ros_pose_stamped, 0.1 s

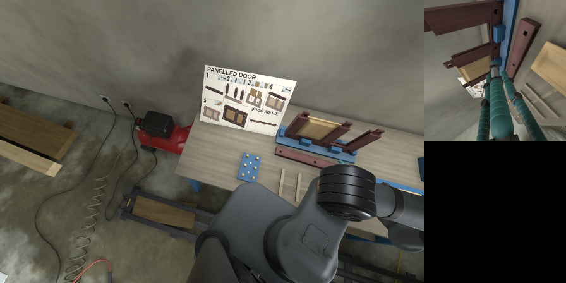R 498 -130 948, 65 62 -44, 5 -61 -79, 30. Base. Camera -11 203 1720, 33 23 -91, 57 -82 0
pose: {position: {x: 0.4976, y: -0.1303, z: 0.9481}, orientation: {x: -0.838, y: 0.131, z: -0.323, w: 0.420}}
gripper: {position: 0.0300}
base: {forward: 0.0000, left: 0.0000, turn_left: 0.000}

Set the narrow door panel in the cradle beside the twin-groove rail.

pose: {position: {x: 0.4868, y: -0.1381, z: 0.9297}, orientation: {x: -0.795, y: 0.270, z: -0.323, w: 0.436}}
